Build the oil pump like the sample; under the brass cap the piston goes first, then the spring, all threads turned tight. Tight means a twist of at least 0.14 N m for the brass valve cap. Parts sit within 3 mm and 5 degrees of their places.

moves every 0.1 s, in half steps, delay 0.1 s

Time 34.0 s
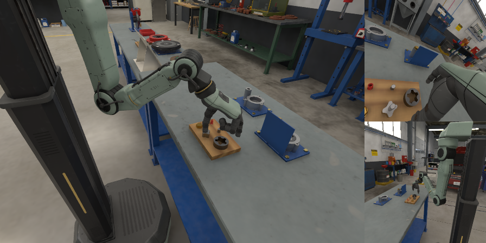C537 R536610379500600500598500482060t519502649i519609650m508553590r486548580e434593405

R509546513t500511500i500489500
R505540508t500511500i500489500
R504530506t500510500i500489500
R502522504t500510500i500494500
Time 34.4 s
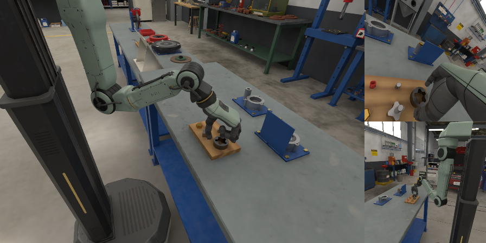C537 R538619381500600500598500482040t519515649i519596650m508553590r486548580e431593406

R500516502t500508500i500495500
R500512500t500502500i500496500
Rt500499500i500497500m500500499
Rt500505499i501492499m500500497r500500498
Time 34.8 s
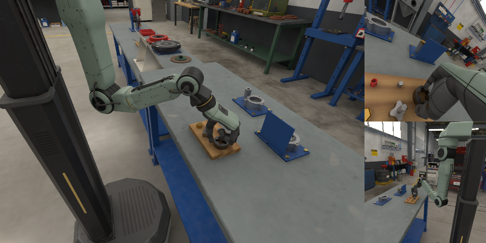C537 R538621382500600500598500482034t519519649i519592650m508552590r486548580e430593407

Rt501512498i502487498m500499496r500500496
Rt501514498i502486498m500500496
Rt501516498i502484498m500500496r500500496
Rm500500496r500500497
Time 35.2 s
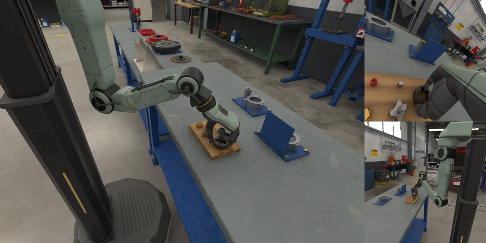C537 R538621382500600500598500482031t520521649i520590650m508552585r486548576e430593407

Rm500500496r500500497
Rt501514498i501486498m500500496r500501497
Rt501512498i501488498m500500496r500501497
Rt501510499i501490499m500500496r500501497
